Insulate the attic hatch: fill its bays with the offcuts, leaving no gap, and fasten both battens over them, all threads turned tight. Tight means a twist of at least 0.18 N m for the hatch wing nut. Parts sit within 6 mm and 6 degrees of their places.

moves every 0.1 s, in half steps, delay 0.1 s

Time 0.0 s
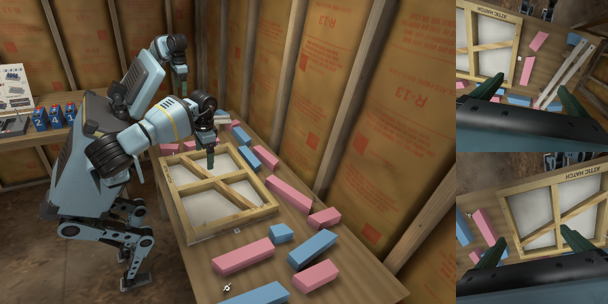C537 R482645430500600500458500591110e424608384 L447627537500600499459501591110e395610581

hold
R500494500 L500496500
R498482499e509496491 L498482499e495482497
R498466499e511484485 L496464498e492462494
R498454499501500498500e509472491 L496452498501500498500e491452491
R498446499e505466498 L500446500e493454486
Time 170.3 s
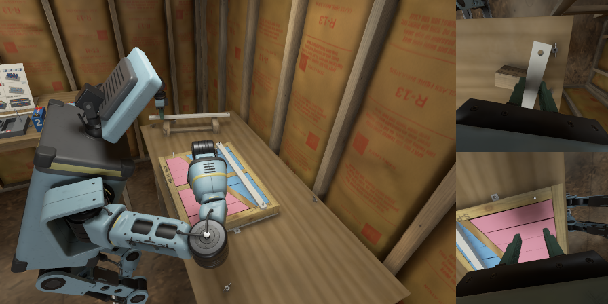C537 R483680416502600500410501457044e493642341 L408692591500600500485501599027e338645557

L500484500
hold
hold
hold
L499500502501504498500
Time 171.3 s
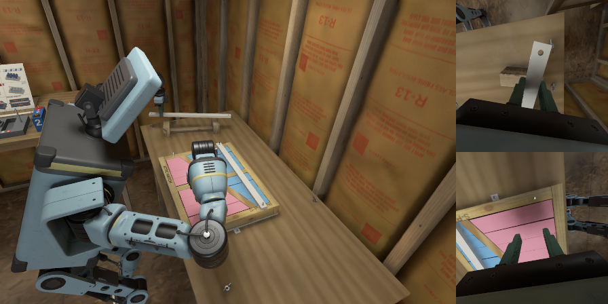C537 R483680416502600500410501457044e493642341 L408688590500600500502500600027e339645557

L518500455500538500500
L521500448498536499500
L527500440498534499500
L530500432500534500500
L533500425500532500500
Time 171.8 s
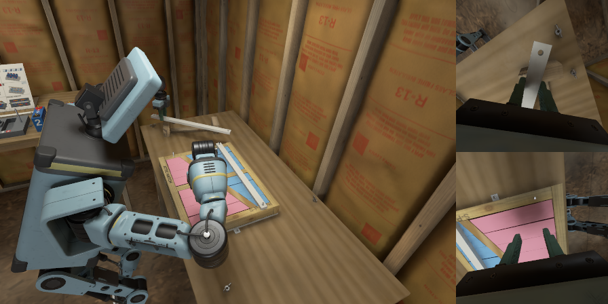C537 R483680416502600500410501457044e493642341 L413689578500600500536500593027e339645557

L534500419498530499500e519498506
L536502413498530499500e527496508
L540500408499530497500
L543502403498528499500
L544502399498528499500
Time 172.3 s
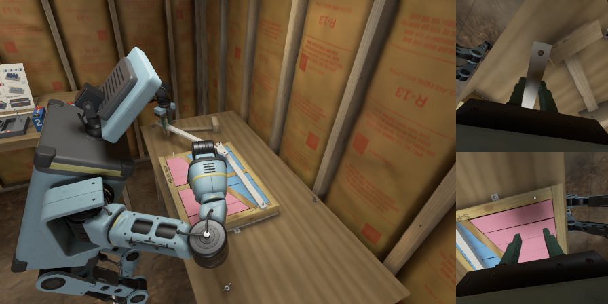C537 R482680416501600500410501457044e493642341 L422689555500600501562499579027e346645558

L546504396498528499500
L547502394498526499500e575504504
L547502394498524499500e585504500
L546502396498524499500e593504493
L546504396498524499500e598506486
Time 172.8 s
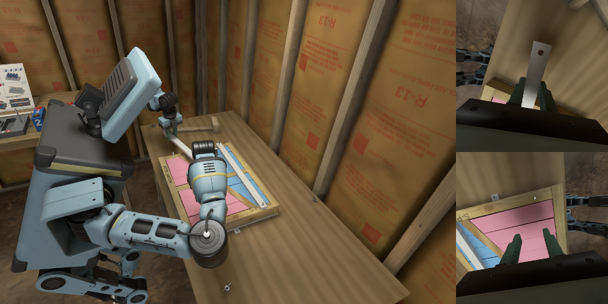C537 R483680416502600500410501457044e493642341 L433689530500600501578500562027e365647560

L544502399499522497500e596506481
L538504409498518499500e589508476
L534502423498514499500e577504475
L527502440498512499500
L519502456498508499500
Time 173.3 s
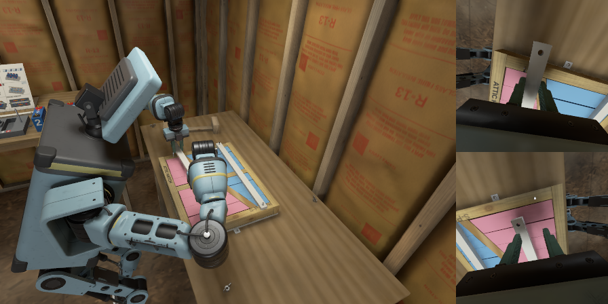C537 R483680416502600500410501457044e493642341 L444690503500600501589500546027e390648554

L514500469498506499500
L511502474498506499500
L506502485
L502500495
hold
